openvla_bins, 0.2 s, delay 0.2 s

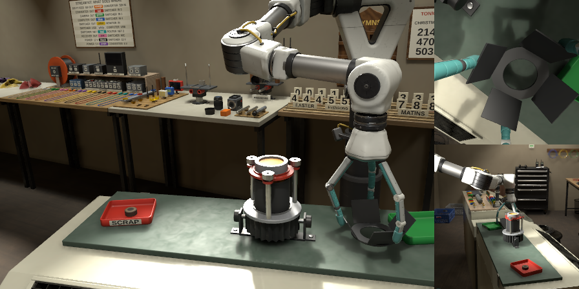R 306 159 852, 5 95 32, 100 -5 -1, 125, tips 0 -43 199, 73 40 199, -71 39 199. Base. Camera 1364, -5 -95 -32

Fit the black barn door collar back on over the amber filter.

123 95 119 128 135 130 161 128 128 128 128 128 128 128 128 128 128 128 128
